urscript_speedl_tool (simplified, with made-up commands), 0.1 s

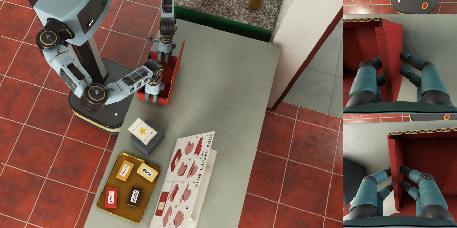R -90 1635 694, -5 98 -18, 27 19 94, 3, tips 19 -13 130, 19 6 130, -19 7 130, -19 -12 131. L -36 1657 912, -7 97 -24, 25 25 94, 4, tips 18 6 128, 19 -13 128, -19 -13 128, -19 7 126. Base. Camera 1685, 0 94 35, 100 0 0

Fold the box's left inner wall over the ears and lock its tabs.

right: speedl(in_tool([0.000, 0.000, 0.000, 0.00, 0.00, 0.00]), a=5)
right: rq_move(254)
right: set_thumb([0.000, 0.000, 0.000])
right: set_index([0.000, 0.000, 0.000])
right: set_middle([0.000, 0.000, 0.000])
right: set_ring([0.000, 0.000, 0.000])
left: speedl(in_tool([-0.009, 0.005, 0.000, -0.44, 0.05, -0.01]), a=5)
left: rq_move(255)
left: set_thumb([0.000, 0.080, 0.040])
left: set_index([0.000, -0.130, 0.040])
left: set_middle([0.000, -0.130, 0.040])
left: set_ring([0.000, 0.110, 0.060])
set_base([0.000, 0.000, 0.00])
